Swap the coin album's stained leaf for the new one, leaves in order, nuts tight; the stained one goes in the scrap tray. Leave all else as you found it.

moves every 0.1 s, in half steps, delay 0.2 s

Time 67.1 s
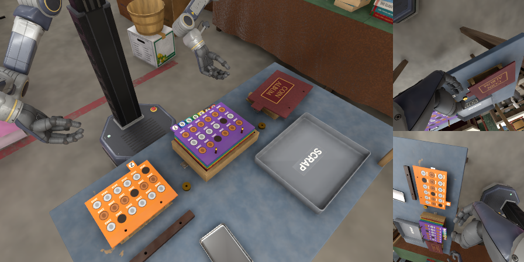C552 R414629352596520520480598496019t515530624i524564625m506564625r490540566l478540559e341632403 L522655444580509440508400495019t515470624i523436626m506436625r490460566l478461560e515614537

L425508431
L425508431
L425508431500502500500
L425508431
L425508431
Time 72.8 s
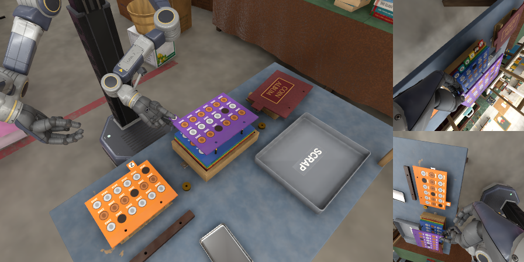C552 R414629352596520520480598496019t515530624i524564625m506564625r490540566l478540559e341632404 L475651381575476439463407491000t517459624i523443625m505447625r490457556l478458551e468616465

hold
L501494522502498500500t501457471m499521487
L504492540504496502500e526494509
L523492557504494504500e545496518
L545492566504494504500e564498531
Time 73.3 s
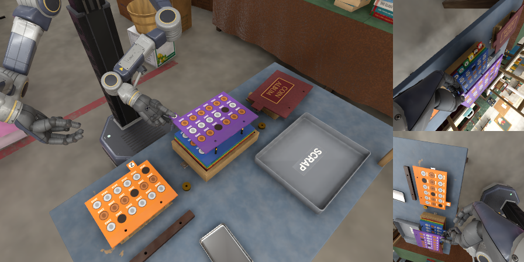C552 R414629352596520520480598496019t515530624i524564625m506564625r490540566l478540559e341632404 L475651384576477439464407490000t517459624i523443625m505447625r490457556l478458551e470616465

L565496567502494500500
L579498564500494498500
L585500562500494498500
L585502560
L585502558500496498500
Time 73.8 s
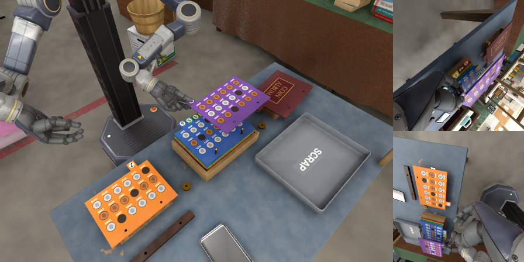C552 R414629352596520520480598496019t515530624i524564625m506564625r490540566l478540559e341632404 L491650401580481443467407486000t517459624i523443625m506447625r490457556l478458551e487616475

L585502558500494498500t500457471e555490561
L589506554500494498500
L590510548500494498500
L590512546500494498500
L590512546
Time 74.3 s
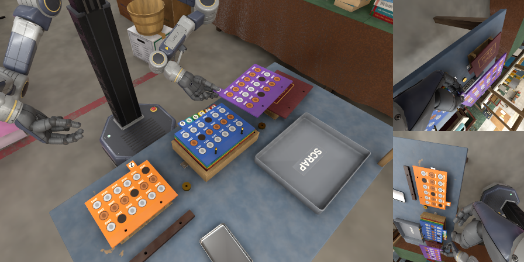C552 R414629352596520520480598496019t515530624i524564625m506564625r490540566l478540559e341632404 L515652416582481446468407484000t516459624i523443625m506447625r490457556l478458551e504614493

L582518548500496500500
L572526549
L554534543500498502500
L538538532498500508500
L519534519499500516500
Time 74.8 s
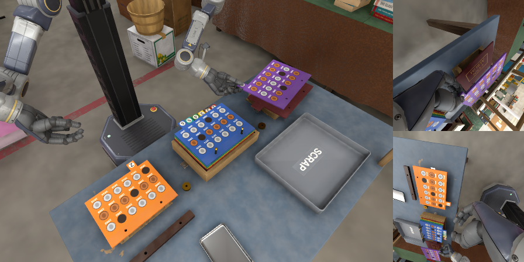C552 R414629352596520520480598496019t515530624i524564625m506564625r490540566l478540559e341632404 L538658429584481449469406483000t516459624i523443625m506447625r490457556l478458551e512614510

L504528508501500522500
L498520502501502528500t499457472i495525488e507490514
L498512502501502530500
L500506504501500522500
L500504502501500516500
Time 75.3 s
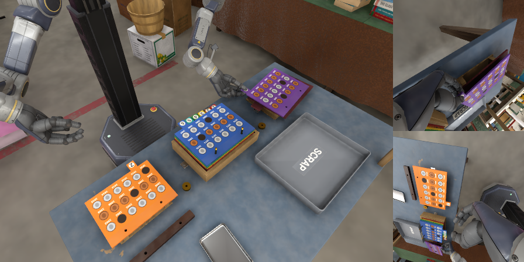C552 R414629352596520520480598496019t515530624i524564625m506564625r490540566l478540559e341632404 L541667432586499448489402483000t515459624i523444625m506447625r490457556l478458551e514614517

hold
hold
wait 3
L498498500
hold
hold
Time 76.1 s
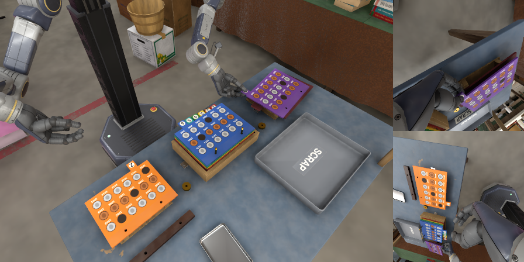C552 R414629352596520520480598496019t515530624i524564625m506564625r490540566l478540559e341632404 L542668432585508449499402483000t514459623i524444625m506447625r490457556l478458551e514613520

hold
L500500502500500508500t499477489i497513495m500512494
L500502500501500514500t501500500i500501500m500501500
L504502500503498520500t500502500i500499500m499499500
L506502500503496528500t499502500i500497500m499498500
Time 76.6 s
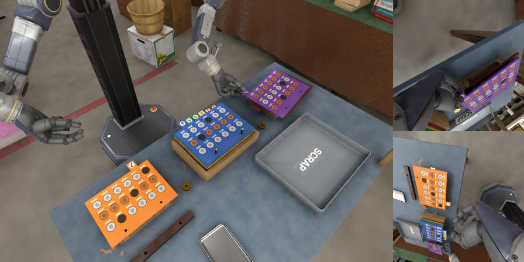C552 R414629352596520520480598496019t515530624i524564625m506564625r490540566l478540559e341632404 L541669431585512449503402482000t515459624i523444625m507446626r490457556l478458551e515613520

L506504500504496532500t499503500i500496500m499497499
L502504502503498530500t500508500i500492500m500492499r500501502l500501501
L492502508501498524500i500494500m500492499r501503503l500501503
L483500515501498516500i500498500m501493499r500501505
L467496528500498508500t500503501m500498500r500501503l501501505
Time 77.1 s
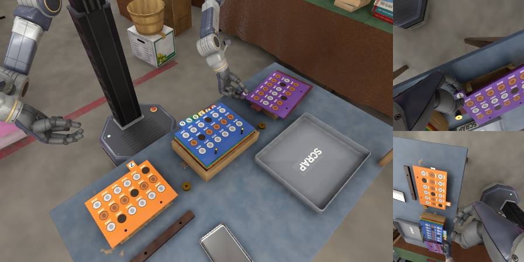C552 R414629352596520520480598496019t515530624i524564625m506564625r490540566l478540559e341632404 L542671431580534451528406480013t515466624i523437625m506438626r490458557l478459552e515611521

L456494534498500500500m500501500r500499505
L447490529494502490500r500501505l500500503
L443488517489504482500l500500502
L442490507485506477500r500500502
L444492499483508473500r500500501
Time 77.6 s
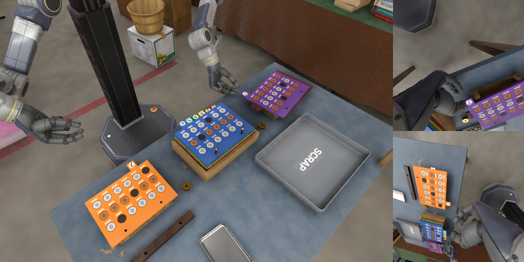C552 R414629352596520520480598496019t515530624i524564625m506564625r490540566l478540559e341632404 L531669438580533450528406483019t515470625i523436625m506436625r490459564l478460557e516612527

L444490493481508473500r500500501l501500501
L441490489481506475500
L435492473487506481500l500501501
L430492455494506490500l500501501
L427494439
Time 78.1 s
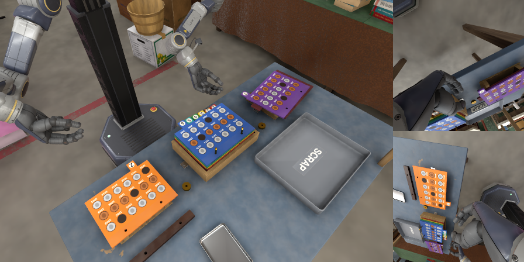C552 R414629352596520520480598496019t515530624i524564625m506564625r490540566l478540559e341632403 L515666435581505442505400497019t515470625i523436625m506436625r490460566l479460559e513618525

L423494432502502502500
L421494430504502504500
L423494430504502504500
L423494430502504504500e448496412
L423494430502504506500e444490417
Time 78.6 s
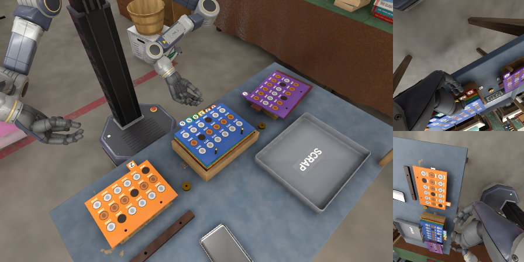C552 R414629352596520520480598496019t515530624i524564625m506564625r490540566l478540559e341632403 L494664417580505440504400497019t515470625i523436625m506436625r490460566l479461560e504624502

L427494429
L437496433502504504500
L467498439502504504500
L500500448
L520500461
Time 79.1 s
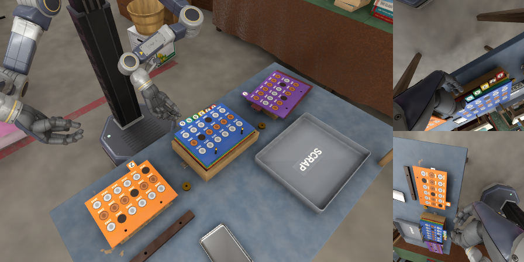C552 R414629352596520520480598496019t515530624i524564625m506564625r490540566l478540559e341632404 L475664397578510438508400494019t515470625i523436625m506436625r490460566l479461560e488622480

L527498471
L523498479
L515498487
hold
L502498502
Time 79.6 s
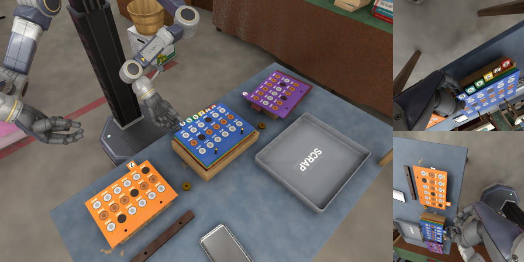C552 R414629352596520520480598496019t515530624i524564625m506564625r490540566l478540559e341632404 L480664387577510438508401494019t515470625i523436625m506436625r490460566l479461560e484620475

hold
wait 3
Lt500493500i500505500m500505500
hold
Lt500493500i500506500m500505500
Lt500494500i500506500m500505500
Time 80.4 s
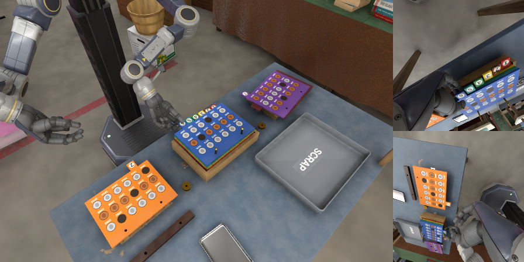C552 R414629352596520520480598496019t515530624i524564625m506564625r490540566l478540559e341632404 L481664387577510437508401494017t515469625i523437626m506437625r490460566l479461560e485620475

Lt500494500i500501500m500505500
Lt500494500m500505500
L500498504500500496500t501489496i499506498m500504498
L500498502498500490500t504472486i497516494m499513492r500500497l500499498
L498496500495500484500t507458473i495524489m498522486l501500497
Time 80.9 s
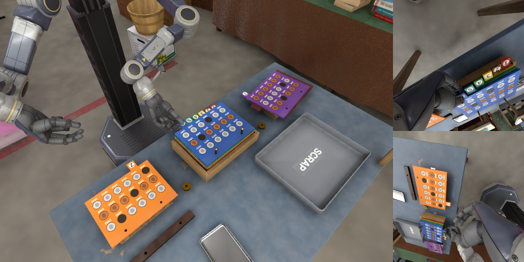C552 R414629352596520520480598496019t515530624i524564625m506564625r490540566l478540559e341632404 L481664387577510437508401494003t515460625i524442626m506443626r490460566l479461560e485620475

L498496500493500476500t508454468i494526487m498523485r500500497l501499497
L498496500491500470500r500500497l501499497
L498496502489500469500r500500497
L500496502489500473500i493525487m498521487r500500497l500500498
L500496504491500478500r500500497l500500498
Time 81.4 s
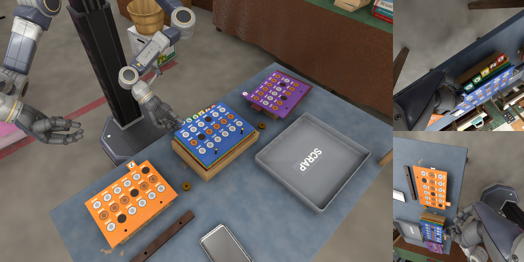C552 R414629352596520520480598496019t515530624i524564625m506564625r490540566l478540559e341632404 L480663386578493438490400499000t516458624i525444626m507445624r490460562l479460556e481620473

L500496504493500486500
Lr500499497l500499498
hold
hold
L500488502500500498500t506453467r499499499l500499498
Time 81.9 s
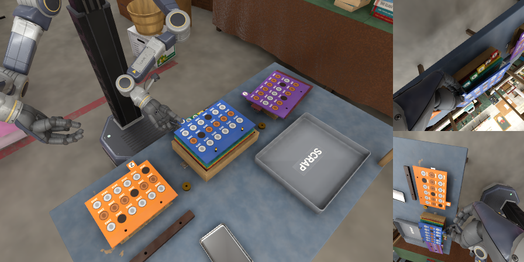C552 R414629352596520520480598496019t515530624i524564625m506564625r490540566l478540559e341632404 L480662386576477439475403505000t516459625i524445625m505446624r490460558l479460553e477622472

L500478502502500496500
L500464502504498496500
L500454502504498496500m499520488r500498499e506474490
L500456504502500496500
L500468504
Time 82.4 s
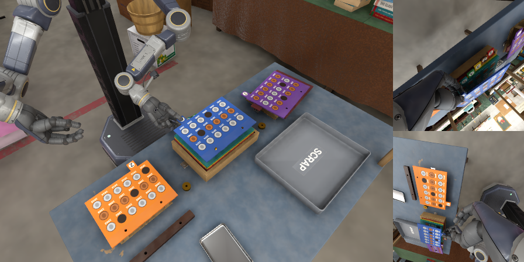C552 R414629352596520520480598496019t515530624i524564625m506564625r490540566l478540559e341632404 L480658386576477439473404503000t516459625i524445625m505446624r490458556l478458551e478620471

L502482504
L502494502
hold
L498498502500500498500
L498498506
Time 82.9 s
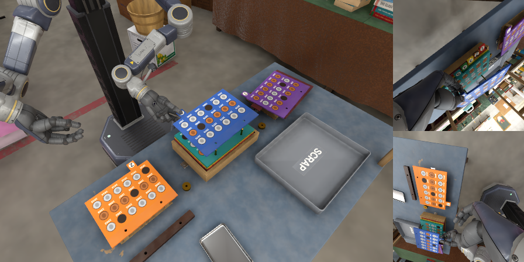C552 R414629352596520520480598496019t515530624i524564625m506564625r490540566l478540559e341632404 L480651386576477439472404502000t516459625i524445625m506446624r490457556l478458550e480616470

L501496522496498502500
L506494540494498506500
L523494557492498508500
L543494568492496506500
L563496569496494504500
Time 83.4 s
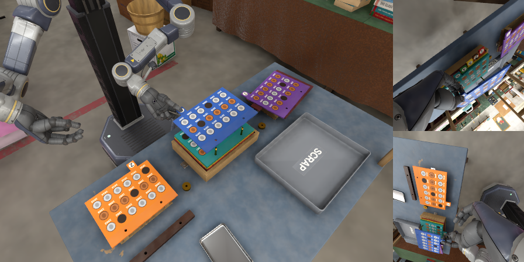C552 R414629352596520520480598496019t515530624i524564625m506564625r490540566l478540559e341632404 L481651390577478440475403503000t516459625i524445625m506446624r490457556l478458550e483617472

L575498565498494500500
L581500562500494498500e557492561
L583500560500494498500e553488564
L583500560500494498500e547490568
L583502560500492498500e541492568
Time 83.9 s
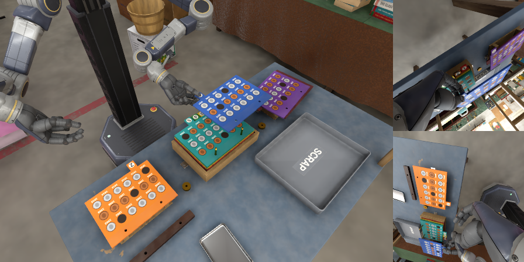C552 R414629352596520520480598496019t515530624i524564625m506564625r490540566l478540559e341632404 L498651408580480443479402505000t516459625i524445625m506446624r490457556l478458550e500617489

L585506556498492498500e535492568
L586508550498492498500e531490567
L588510548500494500500t505453468m498519489
L588512548500494500500
L584516548500494498500
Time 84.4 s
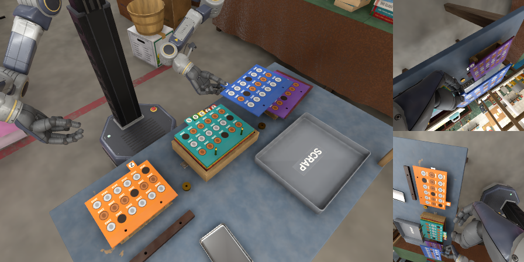C552 R414629352596520520480598496019t515530624i524564625m506564625r490540566l478540559e341632404 L521652423583479449478403504000t516459625i524445625m506446624r490457556l478458550e511615508

L576522548500494498500
L560530545500498502500
L544536538500500506500
L523536525503500512500
L509532512507500518500
